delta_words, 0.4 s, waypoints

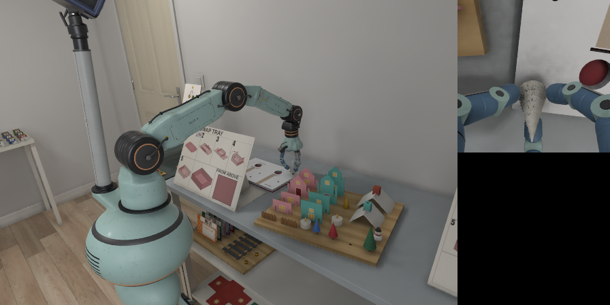R 224 646 1347, 0 100 1, -33 0 94, 29, tips 0 -23 146, 19 11 147, -20 11 147. Base. Camera 701, -4 38 93, 99 10 0

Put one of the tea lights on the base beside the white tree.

R left 1 up 69 near 14 cw 1 open 3t500500500i502501500m498501500 B500500500
